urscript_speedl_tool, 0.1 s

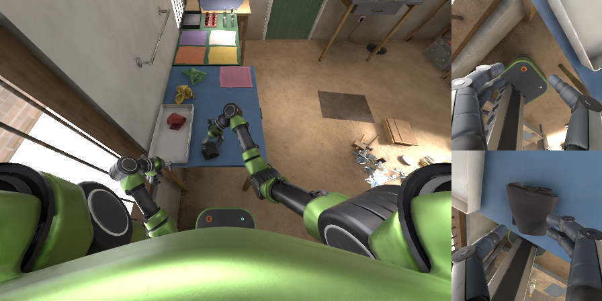R -80 733 404, -25 96 -13, 83 28 48, 59, tips 0 -38 145, 12 38 147, -12 38 147. L -311 733 234, 0 100 0, 71 0 71, 65, tips 0 42 146, 12 -41 147, -12 -41 147. Base. Head 0 63. Camera 1575, 0 89 45, 100 0 0

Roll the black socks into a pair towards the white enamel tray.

speedl(in_tool([-0.006, 0.046, 0.041, 0.20, 0.06, 0.19]), a=5) # right
rq_move(134) # right
set_thumb([0.000, 0.000, 0.000]) # right
set_index([0.000, 0.000, 0.000]) # right
set_middle([0.000, 0.000, 0.000]) # right
speedl(in_tool([0.000, 0.000, 0.000, 0.00, 0.00, 0.00]), a=5) # left
rq_move(122) # left
set_thumb([0.000, 0.000, 0.000]) # left
set_index([0.000, 0.000, 0.000]) # left
set_middle([0.000, 0.000, 0.000]) # left
set_base([0.000, 0.000, 0.00])
set_head([0.00, 0.00])
